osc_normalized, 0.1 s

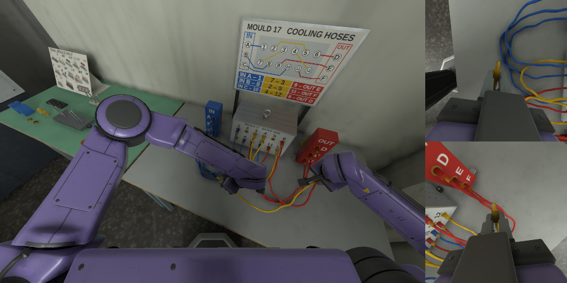R 349 -415 1012, 22 -34 -91, -90 -43 -6, 15. L 356 -49 973, 27 30 -92, 82 -57 5, 15. Base. Head 0 52. Camera 125 0 1539, 62 0 -79, 0 -100 0

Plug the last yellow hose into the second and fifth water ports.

[0.055, 0.051, 0.009, 0.006, -0.008, 0.075, 1.00, 0.046, -0.020, 0.028, -0.002, -0.004, -0.108, 0.99, 0.000, 0.000, 0.000, 0.000, 0.000]
